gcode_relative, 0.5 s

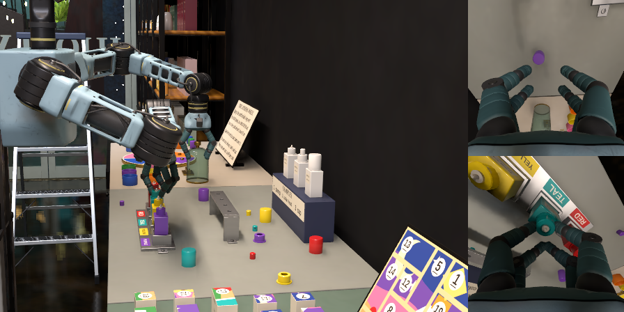R 350 42 95, 3 6 -100, -68 74 2, 19, tips 19 -18 129, 19 17 130, -19 3 130, -19 -6 130. L 478 273 150, 0 1 -100, -100 6 0, 42, tips 18 29 131, 19 -29 131, -19 -29 131, -19 29 131. Base. Camera 238 -1669 523, 18 97 -19, 98 -18 2

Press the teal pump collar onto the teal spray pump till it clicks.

T1 G91 G1 X-1.2 Y-0.2 Z-1.2 A0.4 B-0.4 C-0.2 S32.3
T1 M100 (thumb) 0.3 -42.1 19.4
T1 M100 (index) 0.0 55.1 37.1
T1 M100 (middle) 0.0 56.1 42.5
T1 M100 (ring) 0.0 -56.2 41.5
T2 G91 G1 X0.2 Y0.0 Z-0.2 A-0.1 B0.1 C-0.2 S51.8
T2 M100 (thumb) 0.0 5.2 0.0
T2 M100 (index) 0.0 -5.4 0.1
T2 M100 (middle) 0.0 -5.4 -0.5
T2 M100 (ring) 0.0 5.3 -0.5
